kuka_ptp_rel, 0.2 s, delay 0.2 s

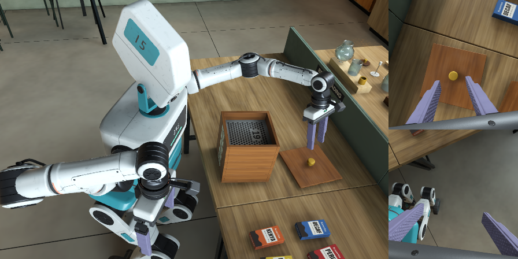R joints 24 134 11 111 -37 105 -157, 249 -362 282, 0 0 -100, 0 -100 0, 128. L joints 107 34 -93 59 101 -88 -7, 633 251 136, 21 -15 -97, -54 -84 1, 55. Torso joints 217. Base. Camera 447 -717 1029, -22 68 -70, 94 34 4

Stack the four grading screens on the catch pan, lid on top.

L: PTP_REL {A1 -1.32, A2 0.55, A3 -0.05, A4 0.97, A5 -0.65, A6 1.32, A7 0.28}
